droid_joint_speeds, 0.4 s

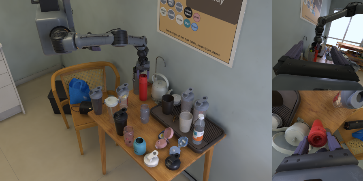R joints 95 14 -126 75 -58 13 81, 557 -130 216, 0 0 -100, -95 31 0, 60. L joints 5 72 -83 131 49 23 -148, 312 147 352, 70 -70 18, -71 -71 0, 94. Torso joints 536. Base. Camera 170 -1763 1410, 16 77 -62, 98 -21 -2

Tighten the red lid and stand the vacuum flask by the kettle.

[0.00, -0.02, 0.00, -0.02, -0.01, 0.01, 0.00, 0.22, 0.00, 0.00, 0.00, 0.00, 0.00, 0.00, 0.00, 0.00, 0.000, 0.000, 0.000, 0.000]
